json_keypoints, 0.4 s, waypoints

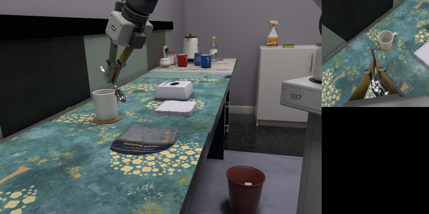R 653 -266 179, 24 -51 -83, -95 -31 -9, 6. Camera 868 456 300, -43 -85 -28, -88 46 -4
{"arm": {"points": [624.4, -205.3, 278.5, 665.6, -262.2, 180.3, 641.2, -270.2, 178.1]}}

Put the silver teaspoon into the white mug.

{"arm": {"points": [610.1, -331.1, 274.8, 661.1, -413.7, 203.5, 642.6, -422.6, 203.6]}}
